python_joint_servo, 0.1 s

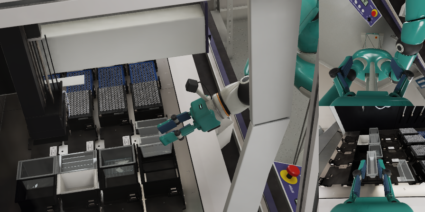R joints -15 74 25 -84 63 81, 809 -211 125, 65 -64 -41, -70 -71 -1, 31. L joints -45 22 67 -14 105 43, 371 19 311, 0 0 -100, 0 -100 0, 96. Torso joints 534. Camera 1524 421 1014, -57 -51 -64, -61 79 -8
right.servo_j([-0.266, 1.288, 0.434, -1.459, 1.103, 1.414])
right.gripper.move(0.031)
left.servo_j([-0.791, 0.379, 1.171, -0.252, 1.835, 0.754])
left.gripper.move(0.096)
torso.move(0.534)

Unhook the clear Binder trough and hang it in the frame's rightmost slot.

right.servo_j([-0.267, 1.225, 0.520, -1.473, 1.102, 1.441])
right.gripper.move(0.029)
